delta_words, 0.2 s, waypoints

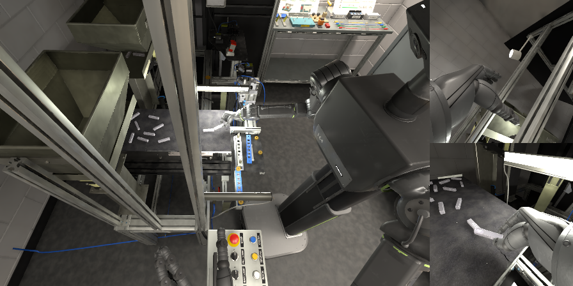R 65 856 701, -50 82 -27, -47 0 88, 2, tips 13 28 104, 14 48 106, 6 38 55, -8 35 49, -18 34 44. L -22 336 38, -31 -13 94, 84 43 34, 81, tips 13 10 103, 18 -89 104, 3 -89 105, -11 -90 102, -24 -88 86. Base. Camera 1793, 2 83 56, 100 -2 0

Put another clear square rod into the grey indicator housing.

R left 2 near 16 ccw 13 close 1t501511496i502488495m500500498r500500499l500500499 L tipaway 0 B500500500
